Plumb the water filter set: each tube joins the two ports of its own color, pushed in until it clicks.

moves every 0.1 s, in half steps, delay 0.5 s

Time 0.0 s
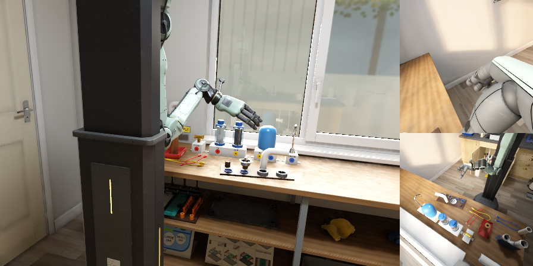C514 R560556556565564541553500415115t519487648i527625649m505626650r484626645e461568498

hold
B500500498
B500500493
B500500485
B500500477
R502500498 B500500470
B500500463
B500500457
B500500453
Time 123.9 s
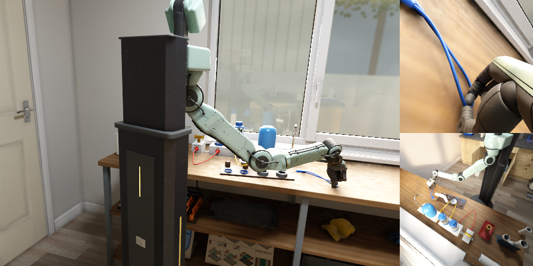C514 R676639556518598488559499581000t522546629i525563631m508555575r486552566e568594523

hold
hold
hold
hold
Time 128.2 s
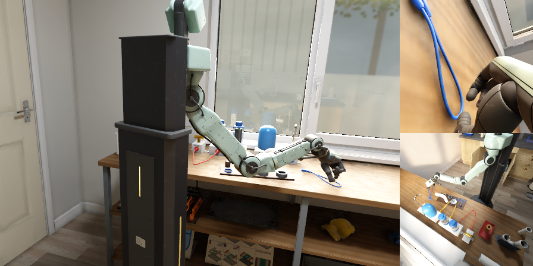C514 R677631562537590476567492573012t522534629i523578631m508553590r487549580e558603530

R476506561527504543500
R477508558531504542500
R478508549528504534500
R489502526516504520500
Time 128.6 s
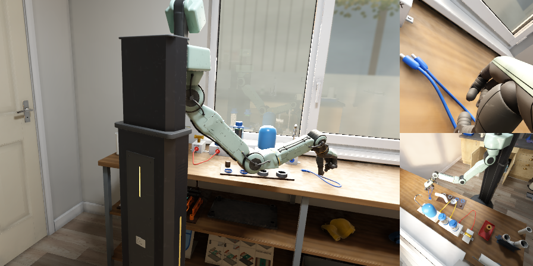C514 R670629579515599504573486567012t522534629i523578631m508553590r487549580e562598531

hold
hold
hold
hold
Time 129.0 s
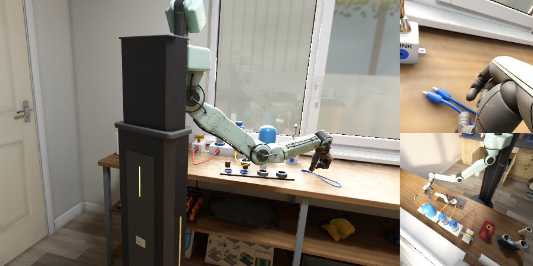C514 R663631593482595525578498562012t522534629i523578631m508553590r487549580e570589534

hold
R500502500
hold
hold
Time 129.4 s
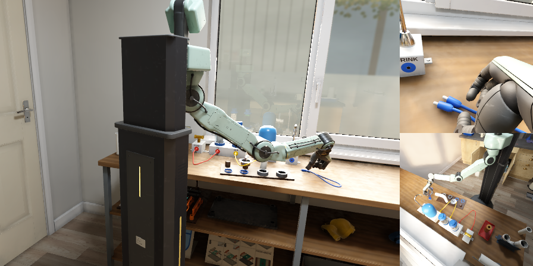C514 R661631597475591532579500561012t522534629i523578631m508553590r487549580e571586534

R495504504499500485500i500499500
R488506509497502471500t500503500i501496500
R483506511496504467500t500504500i501495500
R484506508496504467500t500504500
R486508508497504471500i500498500
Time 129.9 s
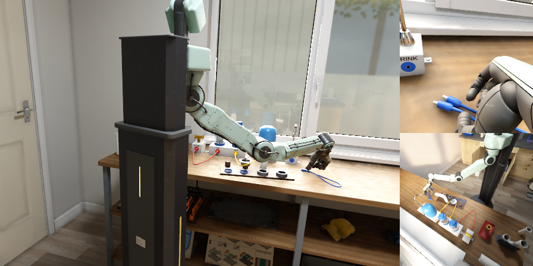C514 R661631597475591532579500561012t522534629i523578631m508553590r487549580e571587534

R490510506498504477500t500499499i500498499
R498514505499502485500t500505497i501492497m500500497r500500498
R501518504500500494500t499500500i499500500m499500500r500499500
R505520502t500502499i500499499r500499500
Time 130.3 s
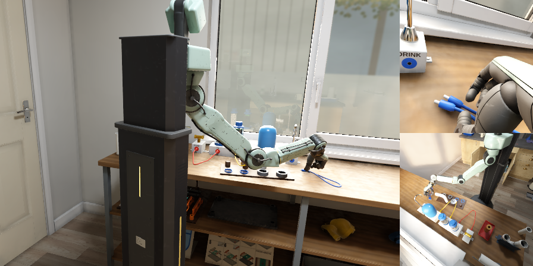C514 R660632598492595531579488560008t522537629i524575631m508553590r487549580e562597534

R505518502t500499501i499504501m500500502r500500501
R503510501
Rt500499501
Ri500502502
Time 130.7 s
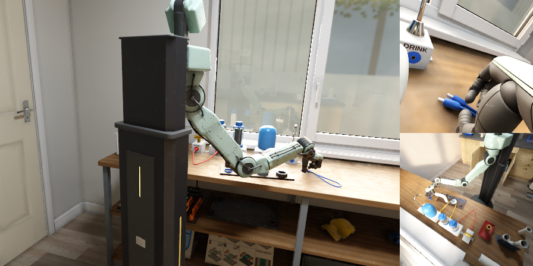C514 R658634600509595529577475558004t522539628i524571630m508553589r487549579e553606534

hold
hold
Ri499501501
Rt500502500i499499500
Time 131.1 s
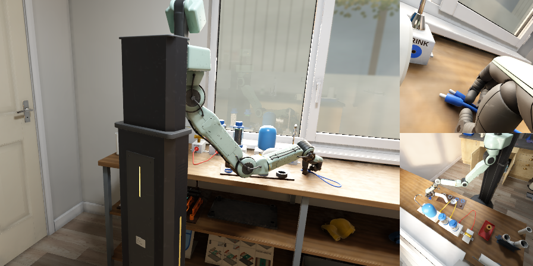C514 R659638600510595529577474558003t522540628i524571629m508553590r487548579e553606534

Rt500505500i500495500
hold
Rt500504500i500495500
Rt500503500i500496500
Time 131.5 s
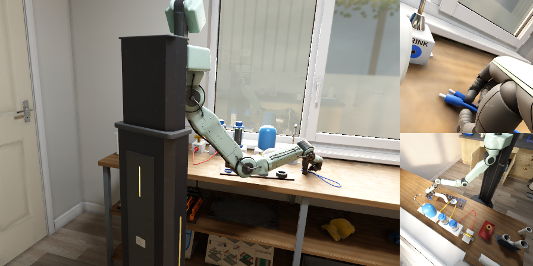C514 R659638600510595529577474558004t522539628i524573631m508553590r487548580e553606534

Rt500503500i500496500
Rt500504500i500496500
Rt500504500i500495500
Rt501505497i501495497m500500499
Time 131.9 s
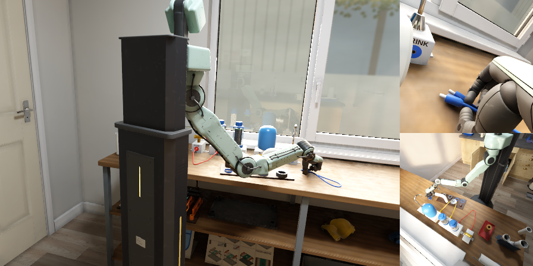C514 R659638600510595529577474558000t522542629i524570630m508553590r487548580e553606534

Rt502516490i503485490m500500497r500500497
Rt504526483i505477483m500499496r500500496
Rt504526483i505476483m500500496
Rt503521487i503481487m500500496r500500497
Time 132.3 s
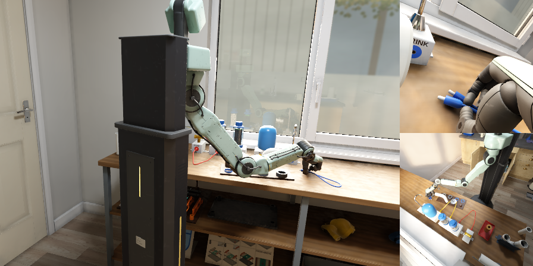C514 R659637600510595529577474558000t522545629i525566631m508553590r487548580e553606534

R500490500t504517490i503484491m500500496r500500497
R497482499t503513493i502488494m500500496r500500497
R488470492t503512493i502489494m500500496r500501497
R479464485t503513493m500500496r500501497
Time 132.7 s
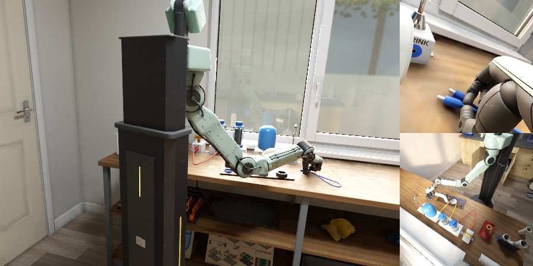C514 R659638600510595529577474558000t522547628i526564630m508552587r487548577e553606534

R485474489i502488493m500500496r500501497
Rt504516491i503486491r500501497
Rm500501497r500501497
Rt503513493i500488493r500501498
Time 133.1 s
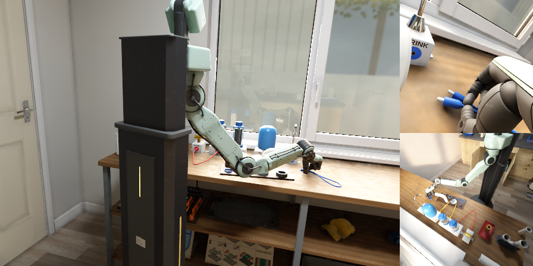C514 R659636600510595529577474558000t521547629i525563630m508552582r487548573e553606534

Rm500502499r500502499
Rt504515492i503486492m500501500
R500498500
R500498500t504514492i503487492
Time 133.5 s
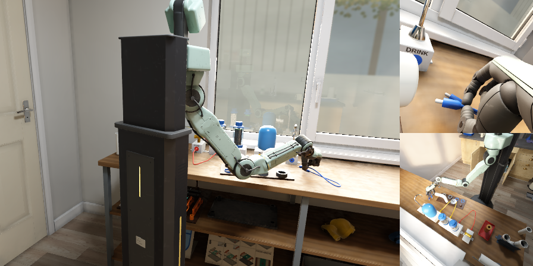C514 R656631598510595529577474558000t521547629i527563631m508552578r487550570e552607533

hold
hold
hold
hold
